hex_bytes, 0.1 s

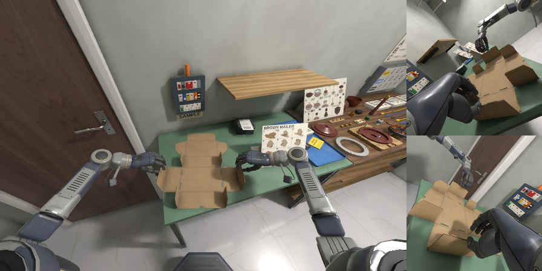R 193 574 378, -40 91 12, -87 -42 26, 17, tips 19 38 121, 21 70 125, 4 69 125, -12 70 122, -28 72 109. L -215 573 370, 39 91 14, -86 42 -29, 18, tips 18 -36 122, 21 -69 125, 4 -70 125, -12 -70 122, -28 -72 109. Base. Head 0 43. Camera 668, 0 68 73, 100 0 0

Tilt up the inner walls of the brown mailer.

7FB8107AD800800800C957F27D180A8008008008008008008008008008008008007FC7EB7AD800800800CAC7FB82680D800800800800800800800800800800800800800800800800800
